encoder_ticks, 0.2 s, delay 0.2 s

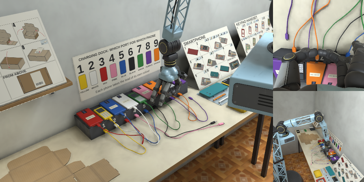R joints 33 68 4 95 -12 18 -95, 623 -326 75, -1 1 -100, 26 97 1, 0, tips 0 -13 158, 30 111 167, 0 6 161, -30 111 167. Torso joints 795. Base. Camera 17 808 822, 52 -71 -48, -83 -55 -8
2427,2824,2095,3130,1909,2251,966,0,0,-13,158,30,111,167,0,6,161,-30,111,167,795,0,0,2048

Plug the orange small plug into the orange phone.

2429,2831,2099,3111,1908,2259,965,0,0,-10,156,30,111,167,0,0,157,-30,111,167,795,0,0,2048
